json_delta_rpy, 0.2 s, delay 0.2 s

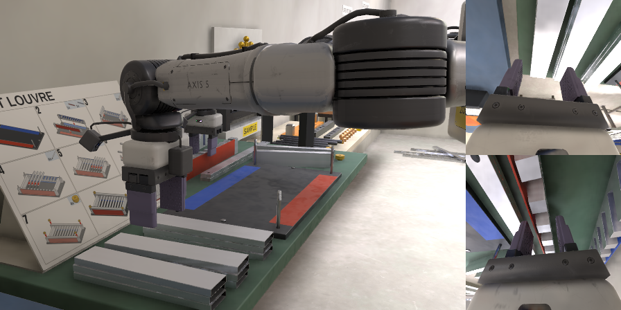R 628 -478 55, 0 0 -100, 95 -33 0, 41. L 616 232 126, 0 0 -100, -36 -93 0, 66. Base. Camera 479 914 365, 5 -97 -23, -100 -5 2

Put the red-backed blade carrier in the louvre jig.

{"right": {"position": {"x": 0.6, "y": -0.5, "z": -8.1}, "grip": 0.32}}
